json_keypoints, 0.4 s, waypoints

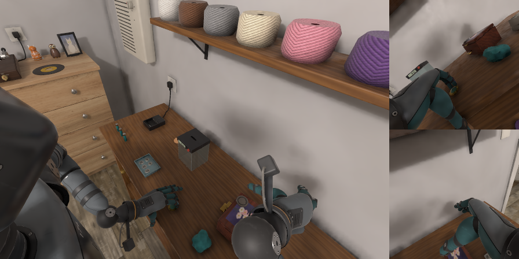R 490 -91 295, 53 58 -63, 73 -68 -1, 96, tips 15 -12 123, 21 106 124, 4 106 125, -13 107 122, -28 104 102. L 324 159 6, 47 -5 -88, -88 11 -47, 94, tips 18 31 114, 21 -78 125, 4 -78 125, -15 -128 112, -33 -115 94. Camera 175 -159 687, 49 59 -64, 78 -62 2
{"right": {"points": [427.1, -159.9, 369.7, 448.1, -51.2, 295.4, 532.8, -130.5, 293.9], "thumb": [14.9, -12.0, 123.1], "index": [21.1, 105.6, 124.2], "middle": [3.9, 106.3, 125.3], "ring": [-12.5, 106.7, 121.6], "little": [-28.1, 104.3, 102.2]}, "left": {"points": [268.1, 165.4, 111.5, 274.1, 165.2, -21.3, 374.3, 152.7, 32.5], "thumb": [17.7, 31.5, 113.6], "index": [21.0, -77.7, 125.2], "middle": [4.3, -78.0, 125.1], "ring": [-15.0, -127.7, 112.2], "little": [-33.3, -115.2, 94.4]}}

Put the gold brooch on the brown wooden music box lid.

{"right": {"points": [427.1, -159.9, 369.6, 448.1, -51.2, 295.4, 532.8, -130.5, 293.9]}, "left": {"points": [205.6, 173.4, 113.5, 211.5, 173.2, -19.3, 311.6, 160.7, 34.4], "thumb": [17.8, 31.0, 113.5], "index": [21.0, -78.6, 125.5], "ring": [-15.0, -127.8, 112.1], "little": [-33.3, -115.9, 93.5]}}
